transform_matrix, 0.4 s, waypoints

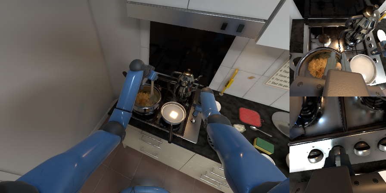R 637 -384 87, -1 1 -100, 91 -41 -1, 16. L 727 -61 365, 52 -44 -74, -64 -77 1, 14. Base. Head 0 50. Camera 107 1 911, 64 0 -77, 0 -100 0
right matrix: 0.413 0.911 -0.008 0.637 0.911 -0.413 0.005 -0.384 0.001 -0.010 -1.000 0.087; gripper: 0.016
left matrix: 0.568 -0.639 0.519 0.727 -0.467 -0.769 -0.436 -0.061 0.678 0.005 -0.735 0.365; gripper: 0.014
base: 0.000 0.000 0.000
head: 0.001 0.872

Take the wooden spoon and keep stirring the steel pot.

right matrix: 0.417 0.909 -0.005 0.638 0.909 -0.417 0.002 -0.385 0.000 -0.005 -1.000 0.087; gripper: 0.000
left matrix: 0.568 -0.639 0.519 0.728 -0.468 -0.769 -0.435 -0.061 0.677 0.004 -0.736 0.365; gripper: 0.000
head: 0.004 0.871
